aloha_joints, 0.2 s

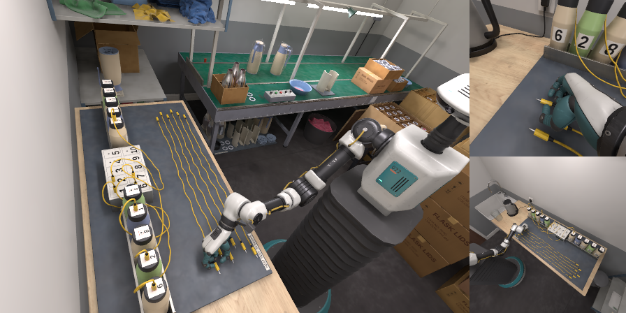R joints 33 3 74 24 -66 13, 635 -164 27, 5 49 -87, 99 -10 0, 9, tips 17 30 106, 18 65 108, 7 43 74, -10 40 66, -21 39 59. Torso joints 427. Base. Camera 925 28 870, -54 -49 -68, -79 58 21
[0.572, 0.045, 1.288, 0.413, -1.146, 0.235, 0.10, 0.017, 0.030, 0.106, 0.018, 0.065, 0.108, 0.007, 0.043, 0.074, -0.010, 0.040, 0.066, -0.021, 0.039, 0.059, 0.427, 0.000, 0.000, 0.000]

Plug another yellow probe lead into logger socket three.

[0.577, 0.048, 1.234, 0.433, -1.102, 0.201, 0.10, 0.017, 0.029, 0.106, 0.018, 0.064, 0.108, 0.007, 0.043, 0.074, -0.010, 0.040, 0.066, -0.021, 0.039, 0.059, 0.427, 0.000, 0.000, 0.000]
